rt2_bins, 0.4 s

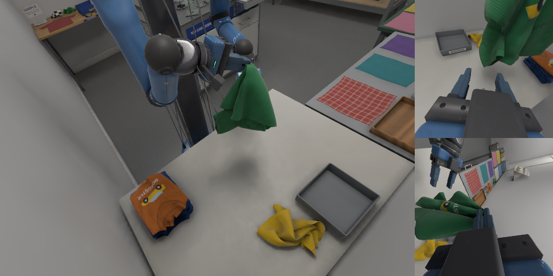R 437 -49 486, 15 87 -47, 9 46 88, 4. L 385 51 245, 72 -45 -53, -54 -84 0, 57. Base. Camera 790 -385 796, -56 28 -78, 61 78 -16

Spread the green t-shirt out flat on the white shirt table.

0 128 128 128 128 128 128 238 146 111 120 128 128 134 107 128 128 128
